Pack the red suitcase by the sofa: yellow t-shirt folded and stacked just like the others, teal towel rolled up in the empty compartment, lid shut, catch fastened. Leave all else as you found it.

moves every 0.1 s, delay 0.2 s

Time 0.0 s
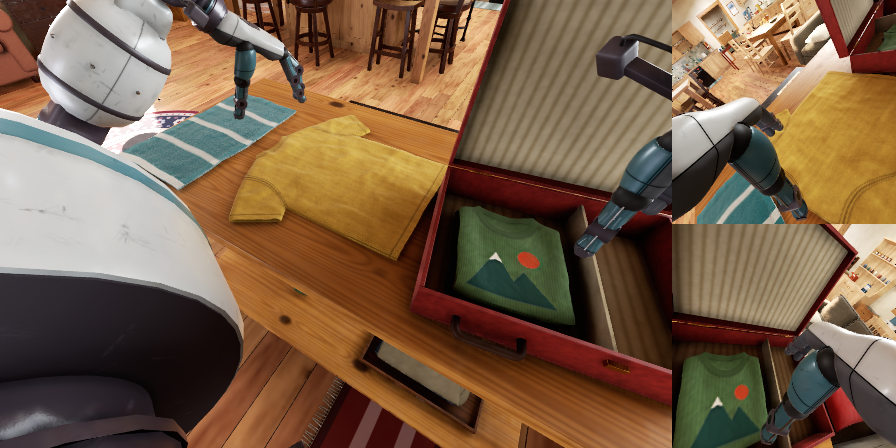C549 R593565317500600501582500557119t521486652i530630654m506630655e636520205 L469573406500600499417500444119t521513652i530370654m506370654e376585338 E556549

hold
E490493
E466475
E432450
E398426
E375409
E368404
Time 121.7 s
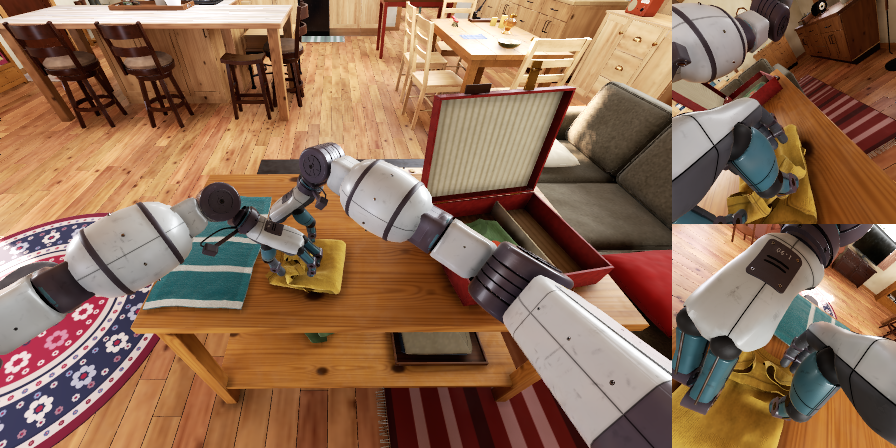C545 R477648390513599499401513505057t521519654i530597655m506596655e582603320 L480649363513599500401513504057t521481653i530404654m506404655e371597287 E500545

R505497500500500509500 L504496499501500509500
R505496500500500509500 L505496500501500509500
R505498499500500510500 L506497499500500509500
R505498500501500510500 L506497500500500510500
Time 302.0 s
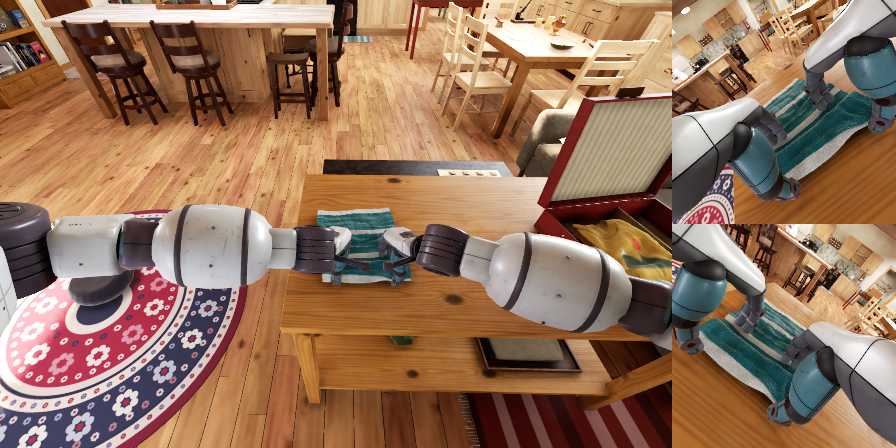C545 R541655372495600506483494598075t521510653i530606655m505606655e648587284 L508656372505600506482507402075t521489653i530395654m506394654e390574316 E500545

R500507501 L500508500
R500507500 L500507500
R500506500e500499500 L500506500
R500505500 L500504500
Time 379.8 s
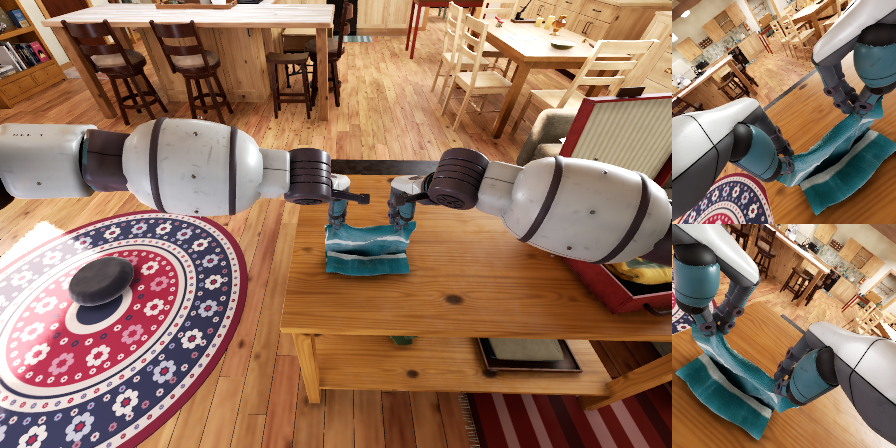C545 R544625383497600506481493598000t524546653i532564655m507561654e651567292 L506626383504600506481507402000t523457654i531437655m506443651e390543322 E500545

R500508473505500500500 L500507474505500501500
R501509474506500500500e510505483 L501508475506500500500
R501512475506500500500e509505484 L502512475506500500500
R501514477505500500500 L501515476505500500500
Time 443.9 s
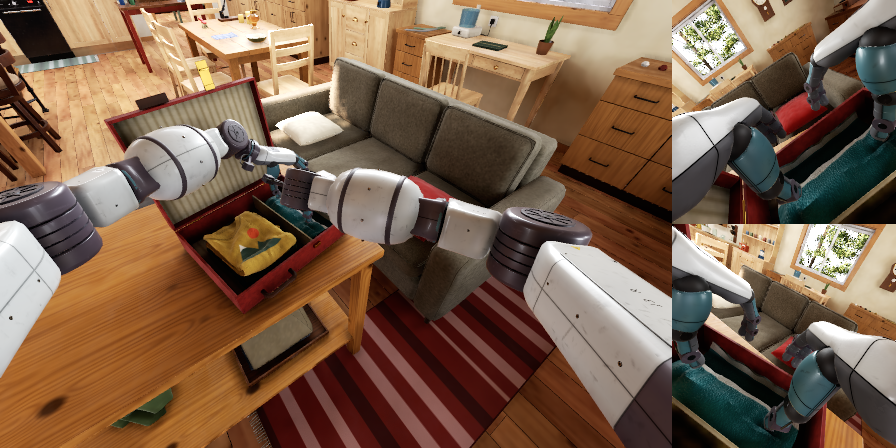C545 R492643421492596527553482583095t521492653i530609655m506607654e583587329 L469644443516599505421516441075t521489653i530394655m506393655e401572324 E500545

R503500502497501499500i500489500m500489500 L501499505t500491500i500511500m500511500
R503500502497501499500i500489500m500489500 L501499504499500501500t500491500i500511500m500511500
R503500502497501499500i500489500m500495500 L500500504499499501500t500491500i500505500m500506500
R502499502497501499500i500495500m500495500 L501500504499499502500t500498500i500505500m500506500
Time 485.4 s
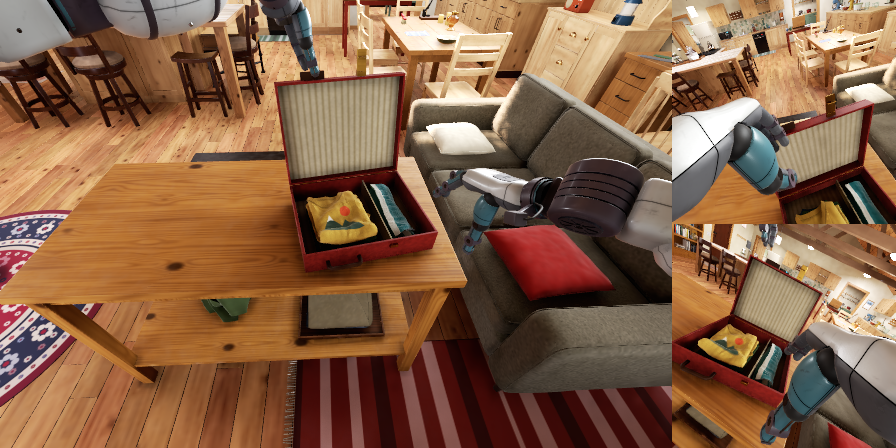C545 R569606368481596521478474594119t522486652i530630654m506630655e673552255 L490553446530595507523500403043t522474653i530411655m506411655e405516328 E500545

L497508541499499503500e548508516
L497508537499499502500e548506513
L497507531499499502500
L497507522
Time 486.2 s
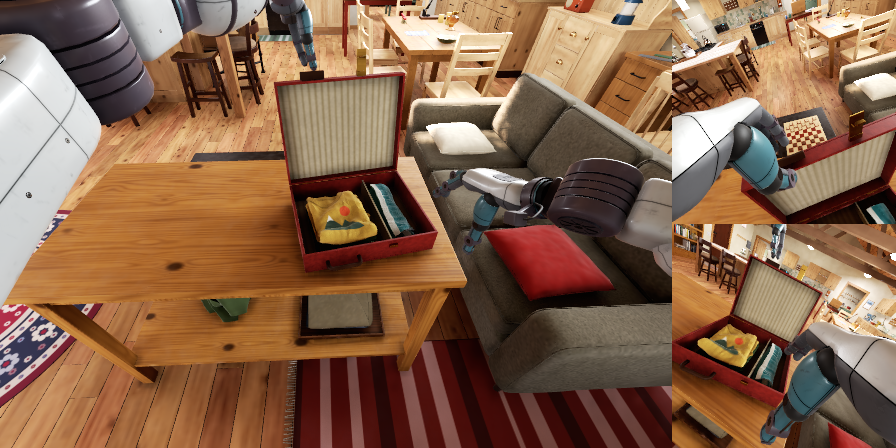C545 R569606368480596521478474594119t522486652i530630654m506630655e673552255 L487558472525597501523496403043t522474653i530411655m506411655e440520338 E500545

hold
hold
hold
hold
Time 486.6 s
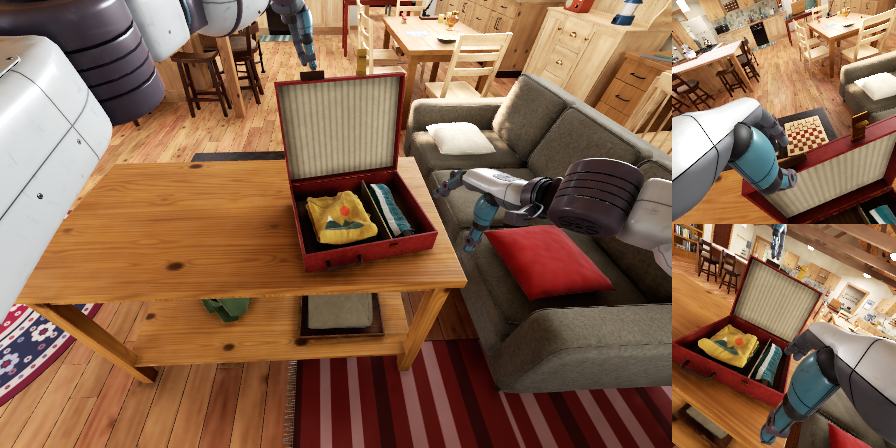C545 R569606368480596521478474594119t522486652i530630654m506630655e673552255 L487558473524597502523496403043t522474653i530411655m506411655e440520338 E500545

hold
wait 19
L499503506499500500500t500497500i500504500m500504500
L498508511497500499500t500495500i500505500m500505500
L499513509496500499500i500505500m500505500
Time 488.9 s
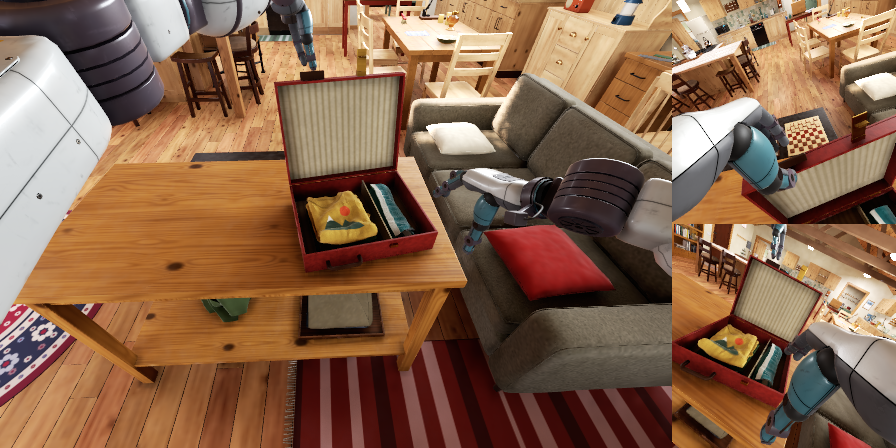C545 R569606368480596521478474594119t522486652i530630654m506630655e673552255 L487558473524597502523496403043t522474653i530411655m506411655e442521338 E500545

L501514503496500499500t500496500i500505500m500505500
L501512500497500500500t500496500i500505500m500505500
L499511498497500500500i500505500m500505500
L499508498t499496500i500505500m500505500
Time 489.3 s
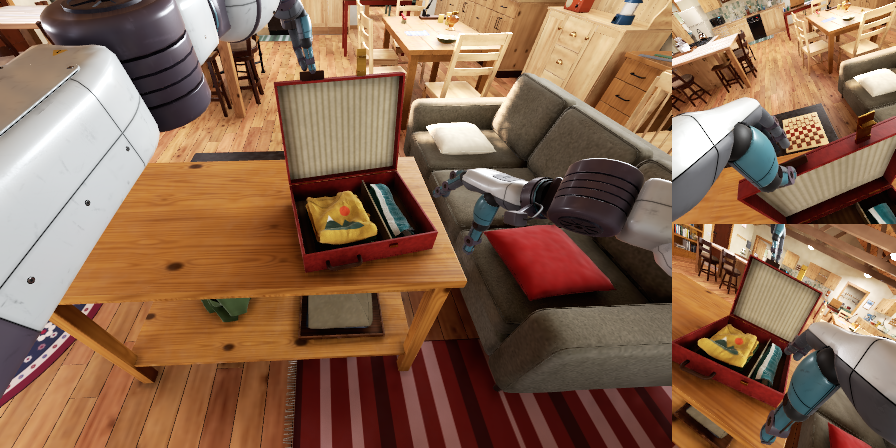C545 R569606368480596521478475594119t522486652i530630654m506630655e672552255 L487563475526597497523491403031t522468653i530417655m506417655e456523339 E500545

L500504498499499500500t499496500i500505500m500505500
Lt500496500i500505500m500505500
L499501500499500500500t500496500i500505500m500505500
Lt500496500i500505500m500505500e517499498
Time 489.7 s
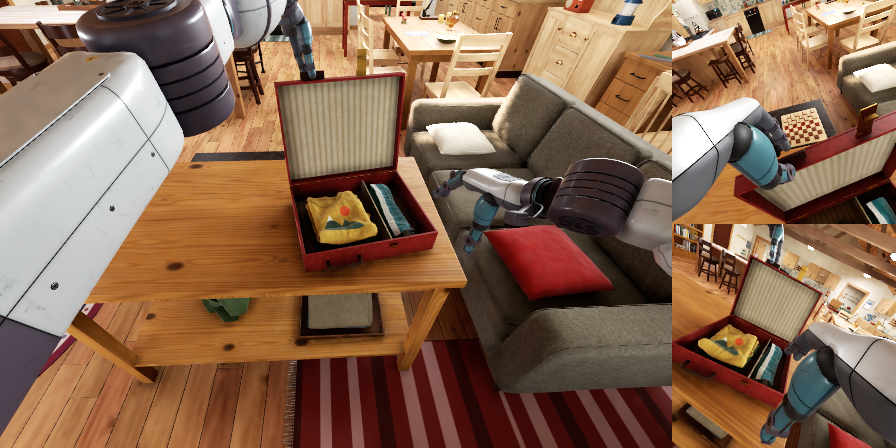C545 R569606368480596521478474594119t522486652i530630654m506630655e673552255 L487565474526596495523489403020t521464653i530423655m506424655e456524339 E500545

Lt500496500i500505500m500504500
Lt500496500
Lt500495500
Lt500495500
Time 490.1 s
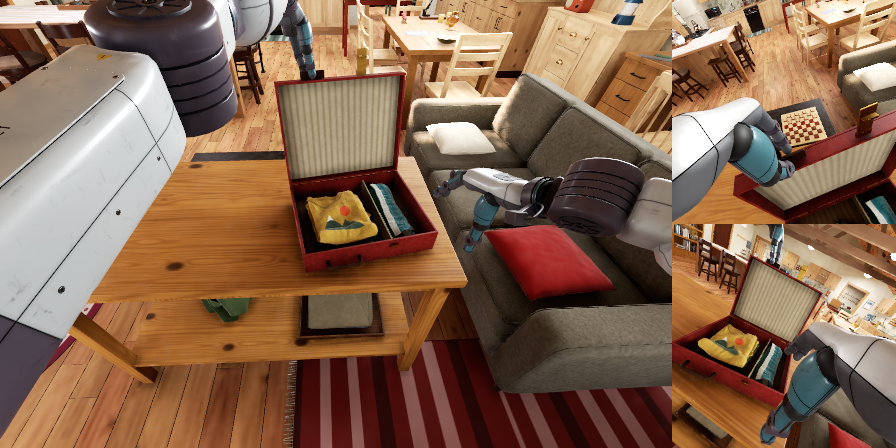C545 R569606367480596521478474594119t522486652i530630654m506630655e672552255 L487565474526596494523488403010t521459653i530429655m506429655e461523339 E500545

Lt500498499i500502499m500501499
Lt500495498i500506498m500504499
L501498500t500498500i500499500m500501500
L501495498t500499500i499500500m500499500e485498500
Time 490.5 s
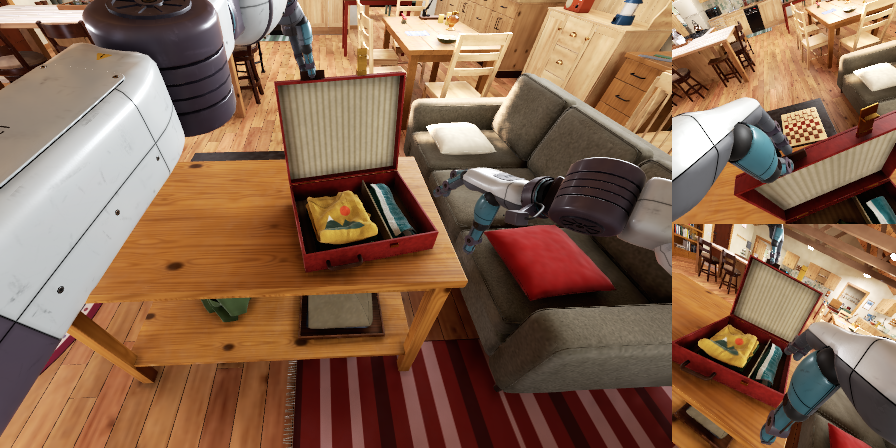C545 R569605367480596521478474594119t522486652i530630654m506630655e673552255 L487565474526596494523488403005t522455653i530431655m506430655e461523339 E500545

L502493495501500500500t500496499i500502499m500500499
L501493491502500500500t501493498i500506498m500502499
L501495487503500500500t501495498i500505498
L503496482504500501500t500495499i500505499m500503499
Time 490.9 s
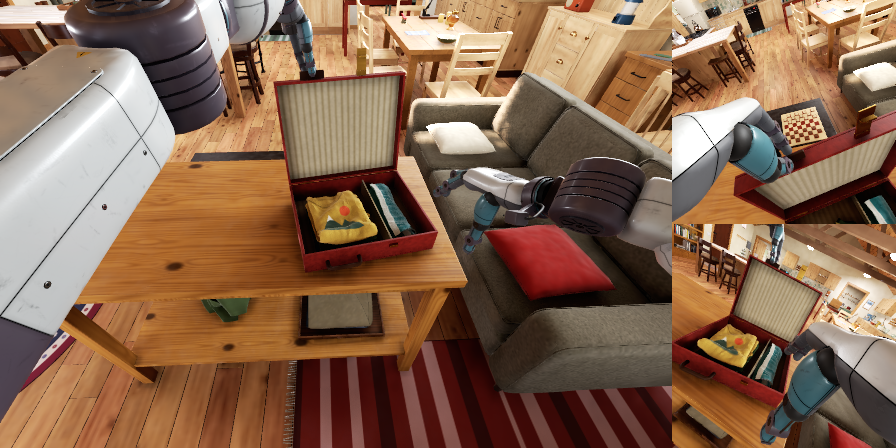C545 R569606367480596521478474594119t522486652i530630654m506630655e673552255 L487564473526597495523489403004t522454653i530431654m506430654e448523339 E500545

L504497479505500501500
L505498477506500501500t500495499
L505499477506500501500m500503499
L505500477506501501500t500497499i500502499m500502499
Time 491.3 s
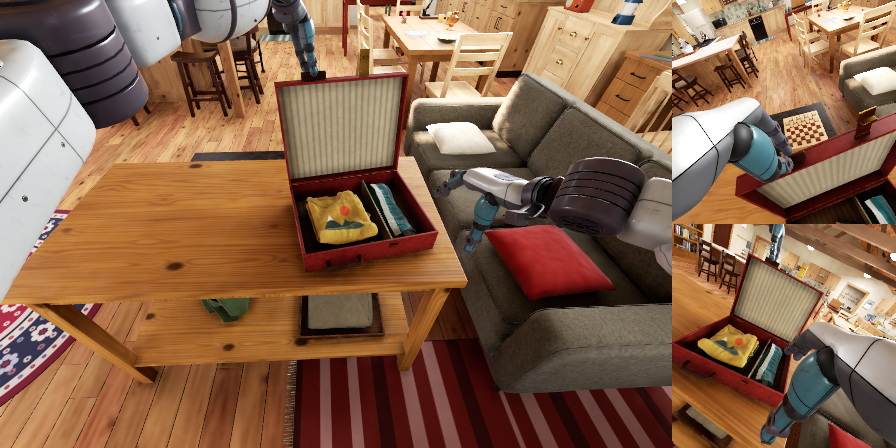C545 R569606367480596521478474594119t522486652i530630654m506630655e673552255 L489562466524597501524495403001t522453653i530433654m506431654e428520336 E500545

L505501478505501501500t500499499i500501499
L505502478505500501500
L505502478506500501500t499500500i499500500m500501500e476493491
L505502478506500501500t499497500i499501500m500502500
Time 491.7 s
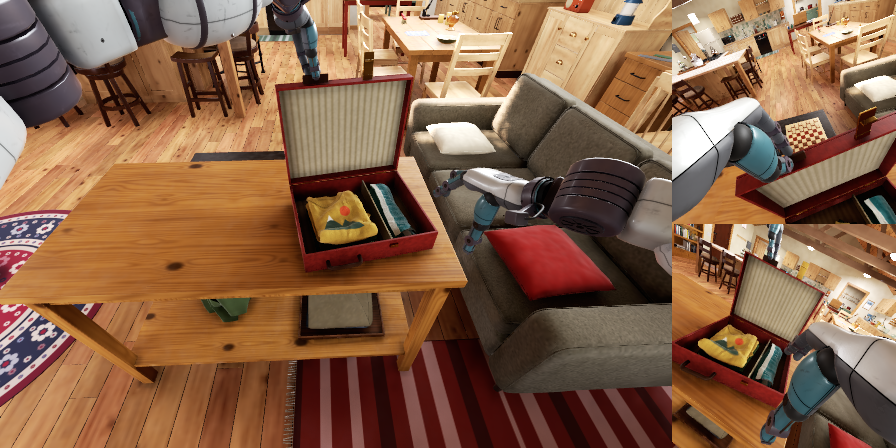C545 R569606367480596521478474594119t522486652i530630654m506630655e673552255 L491562459522597509523504403002t522454653i530433654m506431654e417519333 E500545

L505503478506500501500t500493498i500504499m500503499
L505504478506500502500i500504499
L505505479506501502500t500495499
L504505482506500502500t500497499i500502499m501502499
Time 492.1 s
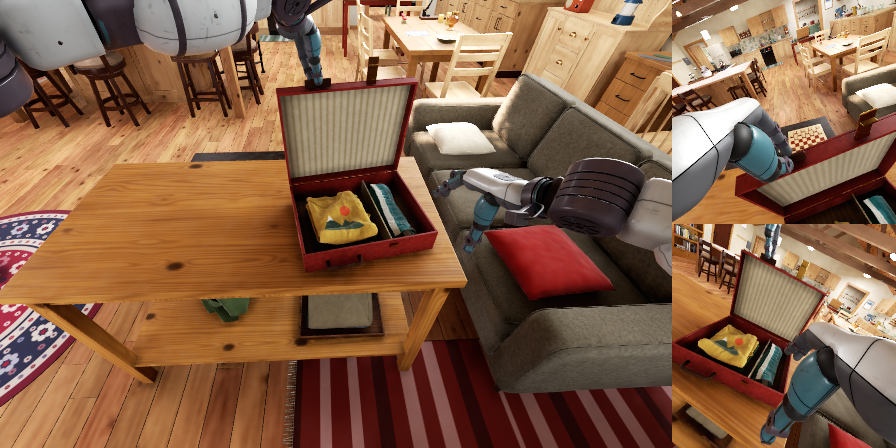C545 R569606368480596521478474594119t522486652i530630654m506630655e673552255 L493562449521596519524514404001t522454653i530433654m505431655e406517329 E500545

L503505485505500501500t500498500i500501500e490497495
L502504489503500501500
L502504493502500501500t499499499i500501500
Lt499499500i499500500m500501500
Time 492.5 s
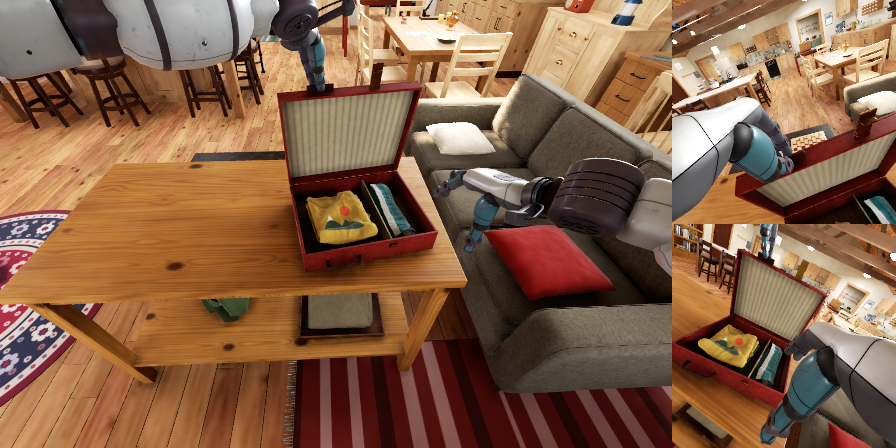C545 R569606368480596521478474594119t522486652i530630654m506630655e673552255 L495563442519594527523523405002t522454653i530433654m506431654e401516326 E500545

L500503500
Li500499500
hold
hold
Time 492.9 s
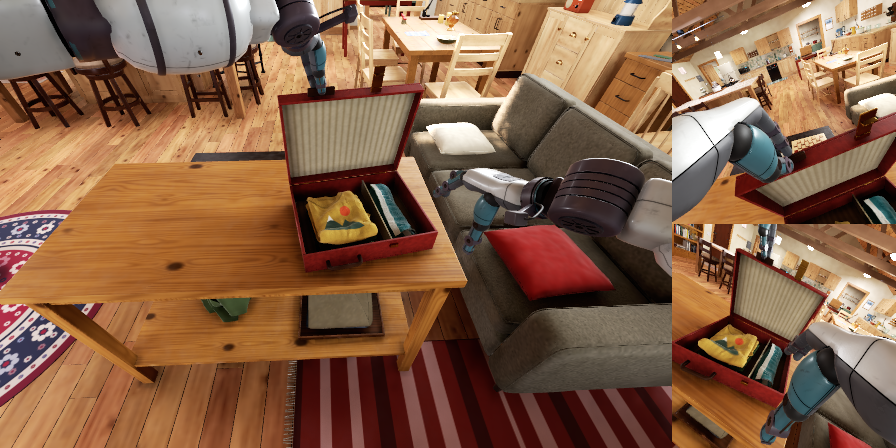C545 R569606368480596521478474594119t522486652i530630654m506630655e673552255 L495564441518594529523524406003t521455654i530432654m506431655e401516326 E500545

hold
hold
Lt500499499
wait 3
Lt500497500i500502500
Lt500496499
L500501501t500495499i500503499
Lt500497499i500502499
Li500501499
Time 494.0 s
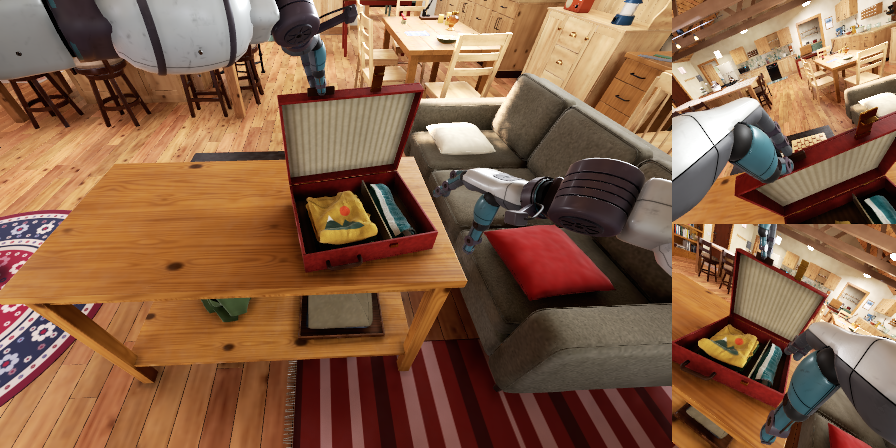C545 R569606368480596521478474594119t522486652i530630654m506630655e673552255 L495564441518594528523524406003t522455653i530432655m506431655e401516326 E500545

Lt500498500i500501500
hold
Lt500499500i500501500
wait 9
Lt500499500m499500500
L500501501t500501500i500501500m500501500
Li500499500m500499500
Lt500501500
Lt500501500i500498500m500498500
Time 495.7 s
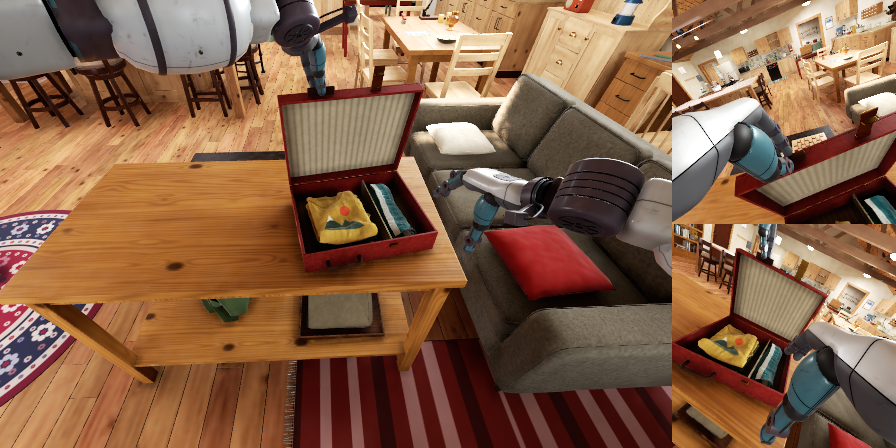C545 R569606368480596521478474594119t522486652i530630654m506630655e673552255 L495564441518594528523524406005t521457654i530432655m506431655e401516326 E500545

Lt500501500i500498500m500498500
L500499500t500505500i500495500m500495500
Lt500503500i500494500m500495500
Lt500501500
Li500498500
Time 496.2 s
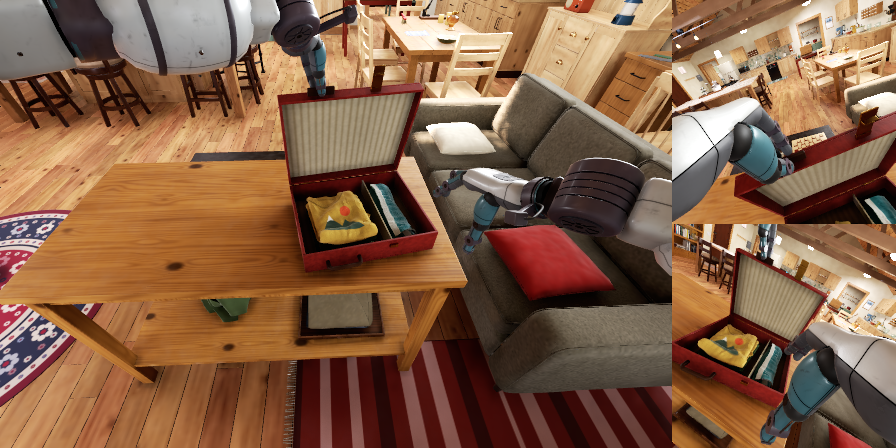C545 R569606368480596521478474594119t522486652i530630654m506630655e673552255 L495564441518594528523524406012t521460654i530428655m506428655e401516326 E500545

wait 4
L500501500
L500502501
L500503501
L500503501
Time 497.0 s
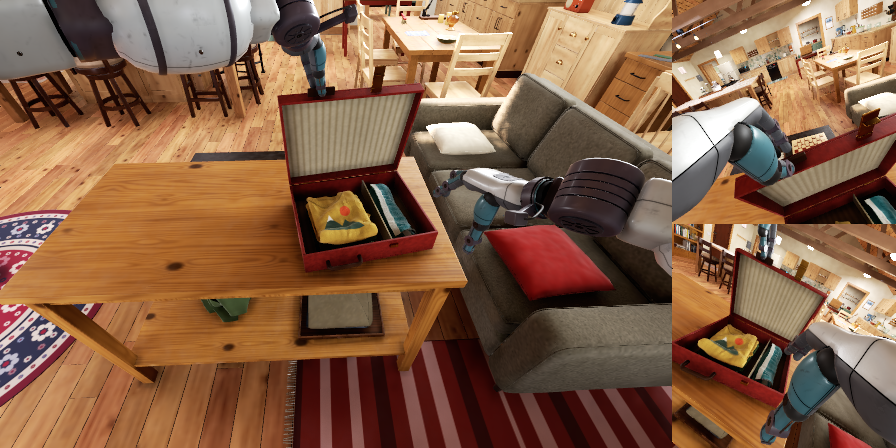C545 R569606368480596521478474594119t522486652i530630654m506630655e673552255 L495564441518594528523524406015t521460654i530425655m506425655e401516326 E500545

hold
L500502500
hold
hold
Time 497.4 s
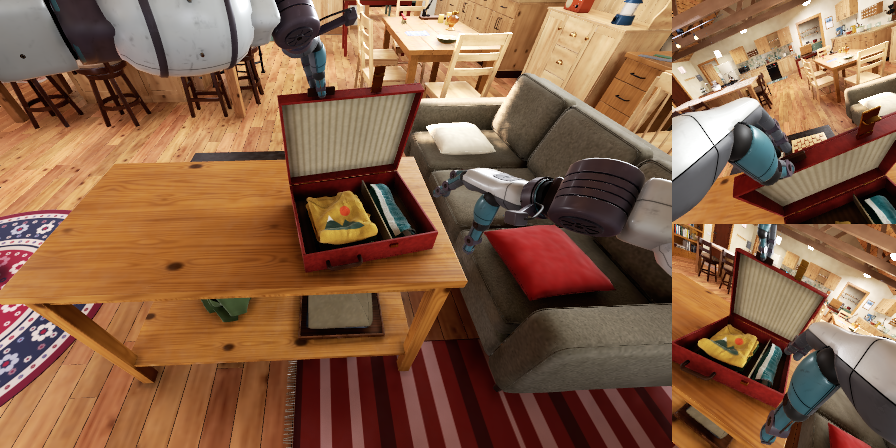C545 R569606368480596521478474594119t522486652i530630654m506630655e673552255 L495565441518594528523524406015t521460654i530425655m506425655e401517326 E500545

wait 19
Lm499499500
hold
hold
hold
hold
Lm501500500
L500500501t500501500i500498500m501498500
L499498501t500505500i500495500m501494500
L499497502t500508500i500492500m500492500
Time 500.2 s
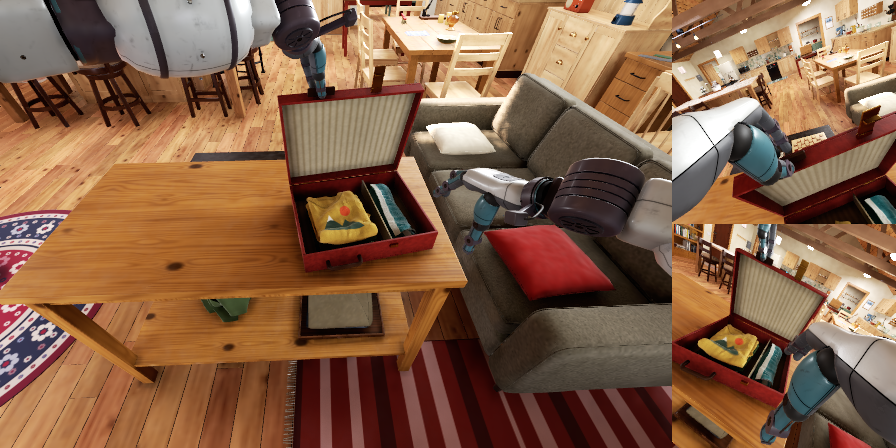C545 R569606368480596521478474594119t522486652i530630654m506630655e673552255 L495565441518594528523524406015t521460654i530425655m506424655e401517326 E500545

L500497501t500508499i500492500m500492500
L501499499501500500500
L501500497502500500500
L501501496503500501500t500501500
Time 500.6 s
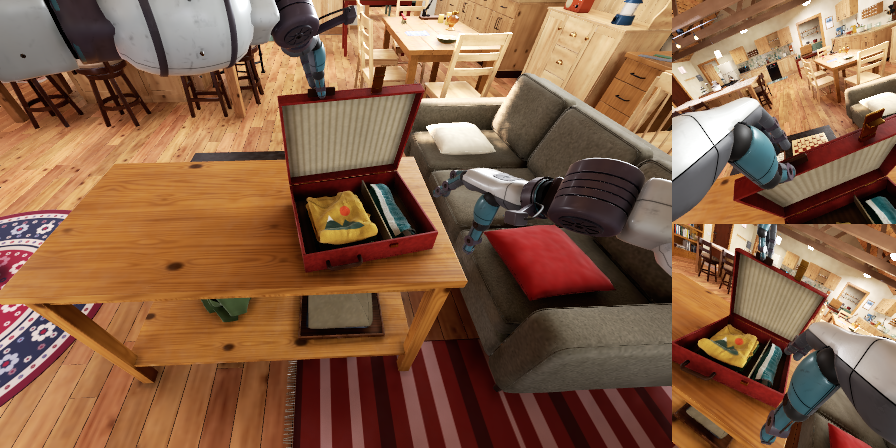C545 R569606368480596521478474594119t522486652i530630654m506630655e673552255 L495564442518594528523524406031t521467653i530416655m506416654e401517326 E500545

L501502495
L501503493
L502504490502500499500
L503505488503501499500
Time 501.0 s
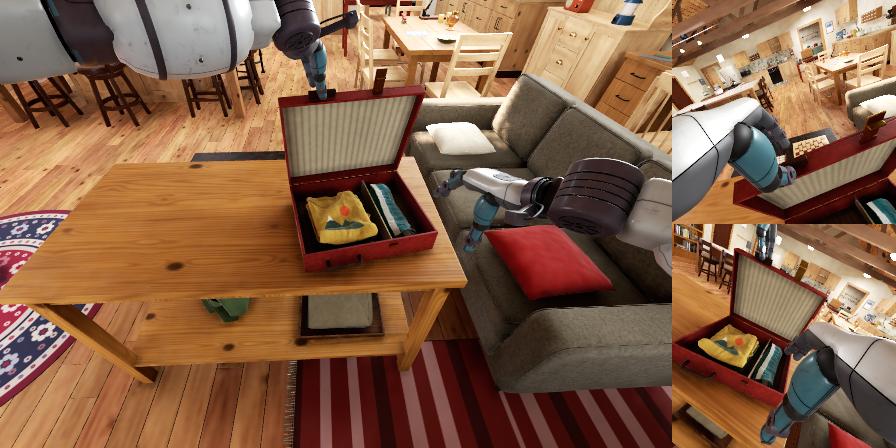C545 R569606368480596521478474594119t522486652i530630654m506630655e673552255 L495565440517593531523527406034t521469653i530415655m506414655e400517326 E500545

L503506484e492500496
L504507481502501500500
L505508479502500499500
L505510478502500499500
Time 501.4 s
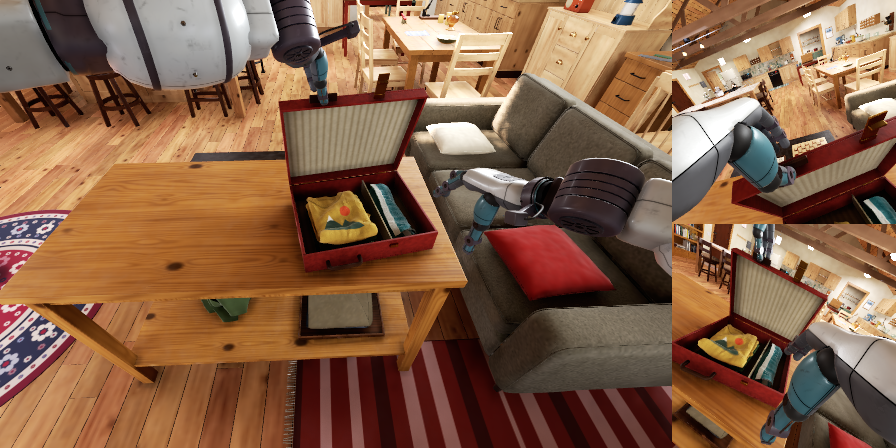C545 R569606368480596521478474594119t522486652i530630654m506630655e673552255 L496567435518592534522530407034t521469653i530415655m506414655e396517324 E500545

L505511479
L505512479501501499500e492503496
L505513479
L504512479501500499500
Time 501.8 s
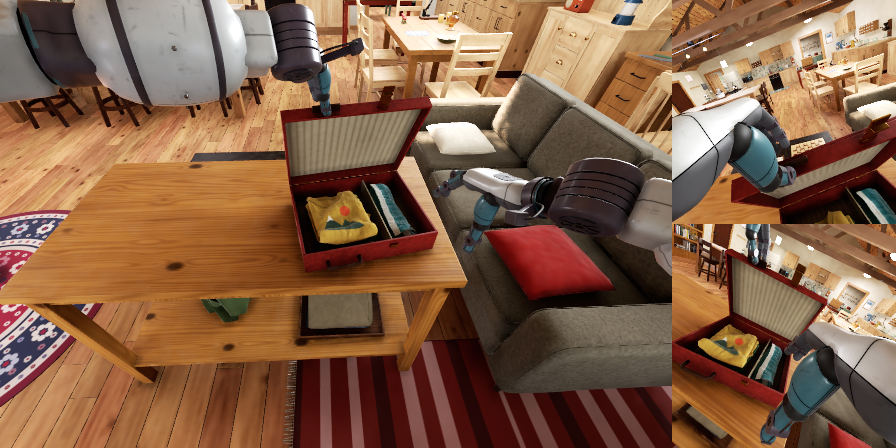C545 R569606368480596521478474594119t522486652i530630654m506630655e673552255 L498570426519591536522532408034t521469653i530415655m506414655e393520323 E500545

L505512480502500499500
L504511483
L503510487502501500500
L502507492t501500500e498501499
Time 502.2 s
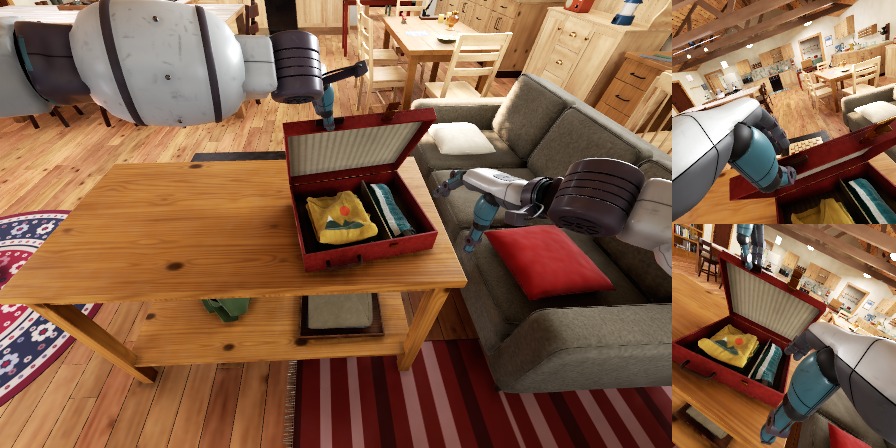C545 R569606368480596521478474594119t522486652i530630654m506630655e673552255 L500575418521590539522534409035t521469653i530415655m506414655e390523322 E500545

L501503496
hold
Lt500499500
hold
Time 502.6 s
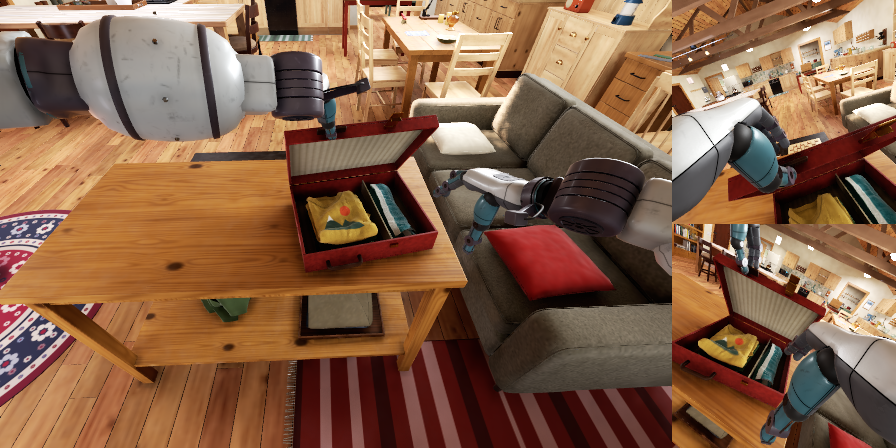C545 R569606368480596521478474594119t522486652i530630654m506630655e673552255 L501577415521589540522536409035t521470653i530415655m506414655e390523321 E500545

Lt500498500
hold
hold
hold
hold
hold
hold
Lt500498500
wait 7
Lt500499499
hold
hold
hold
L500500500
hold
hold
hold
hold
L501503496
L502506492501500500500
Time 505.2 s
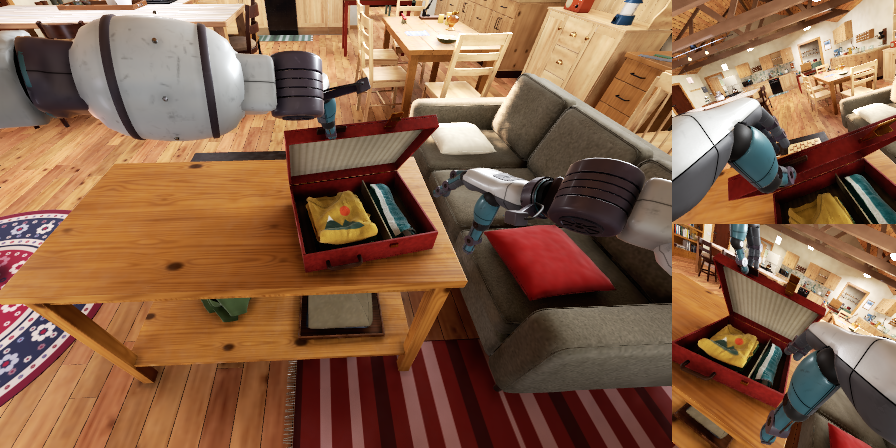C545 R569606368480596521478474594119t522486652i530630654m506630655e673552255 L501577415521589540522536409034t521469653i530415655m506414655e390523321 E500545

L503510487502500500500t500499500
L503512484503500500500
L504516480503500500500t501499501e499507500
L505519478503500500500
